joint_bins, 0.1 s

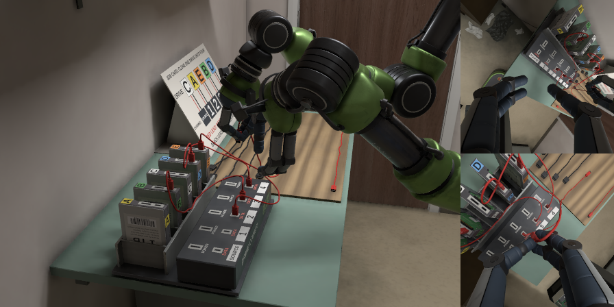R joints -28 21 101 -1 -89 156, 566 -3 263, 6 -29 -96, -68 -71 17, 0, tips 0 -9 144, 12 5 148, -12 -3 144. L joints 22 -1 133 59 -98 130, 467 226 323, 27 -27 -92, 52 -76 38, 32, tips 0 25 146, 12 -24 146, -12 -24 146. Torso joints 785. Base. Camera 317 979 690, 24 -87 -43, -96 -26 -2

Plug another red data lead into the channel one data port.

128 128 128 128 128 128 0 128 128 128 128 128 128 128 128 128 128 128 128 128 128 128 64 128 128 128 128 128 128 128 128 128 128 128 139 128
